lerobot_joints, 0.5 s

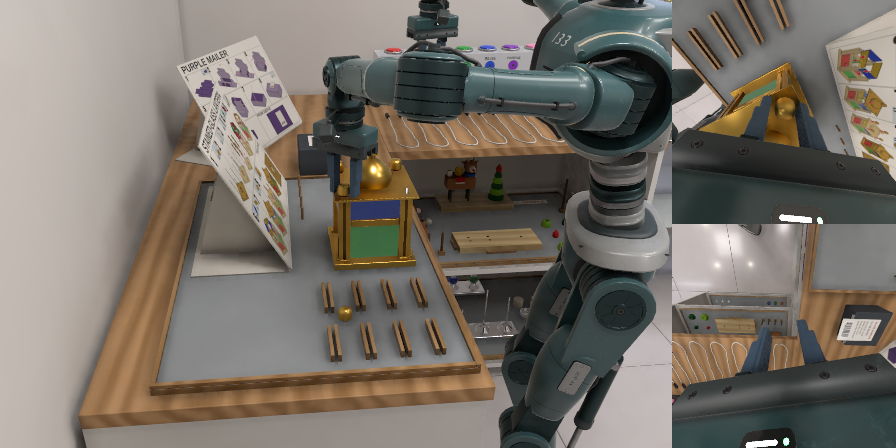R joints 124 71 -110 115 -75 97 99, 381 -324 285, 0 0 -100, 82 57 0, 34. L joints 103 39 -108 100 -82 79 -51, 468 170 179, 0 0 -100, 94 -34 0, 33. Torso joints 487. Base. Camera 206 1215 665, 23 -86 -46, -97 -25 -1
{"right_j1.pos": 124.4, "right_j2.pos": 70.8, "right_j3.pos": -110.3, "right_j4.pos": 115.5, "right_j5.pos": -74.7, "right_j6.pos": 96.6, "right_j7.pos": 98.9, "right_grip.pos": 31, "left_j1.pos": 103.1, "left_j2.pos": 39.3, "left_j3.pos": -108.2, "left_j4.pos": 100.4, "left_j5.pos": -81.7, "left_j6.pos": 78.6, "left_j7.pos": -51.1, "left_grip.pos": 30, "t1.pos": 487.0, "forward.pos": 0.0, "left.pos": 0.0, "turn_left.pos": 0.0}

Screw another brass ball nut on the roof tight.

{"right_j1.pos": 124.4, "right_j2.pos": 70.8, "right_j3.pos": -110.4, "right_j4.pos": 115.5, "right_j5.pos": -74.7, "right_j6.pos": 96.6, "right_j7.pos": 98.9, "right_grip.pos": 31, "left_j1.pos": 104.5, "left_j2.pos": 38.9, "left_j3.pos": -110.0, "left_j4.pos": 100.3, "left_j5.pos": -80.7, "left_j6.pos": 77.6, "left_j7.pos": 10.8, "left_grip.pos": 30, "t1.pos": 487.1, "forward.pos": 0.0, "left.pos": 0.0, "turn_left.pos": 0.0}
